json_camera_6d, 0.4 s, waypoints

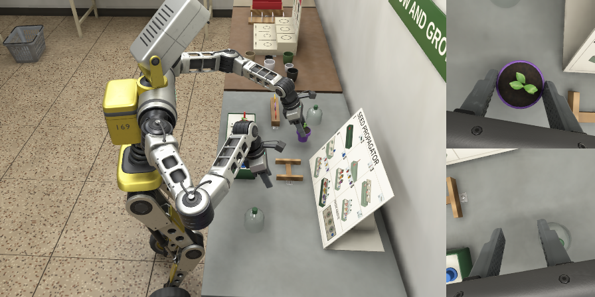R 145 96 1242, 39 70 60, -2 66 -75, 42. L 325 -79 1561, 45 73 52, -21 65 -73, 57. Base. Camera 1065, -2 -75 -66
{"right": {"position": [0.145, 0.096, 1.242], "rotation": [0.920, -0.281, -0.272, -0.022, 0.658, -0.753], "gripper": 0.042}, "left": {"position": [0.325, -0.079, 1.561], "rotation": [0.868, -0.219, -0.447, -0.213, 0.648, -0.731], "gripper": 0.057}, "base": [0.000, 0.000, 0.000]}

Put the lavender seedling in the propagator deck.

{"right": {"position": [0.145, 0.096, 1.242], "rotation": [0.920, -0.281, -0.273, -0.022, 0.658, -0.753], "gripper": 0.042}, "left": {"position": [0.192, -0.065, 1.502], "rotation": [0.832, -0.127, -0.540, -0.357, 0.623, -0.696], "gripper": 0.054}, "base": [0.000, 0.000, 0.000]}
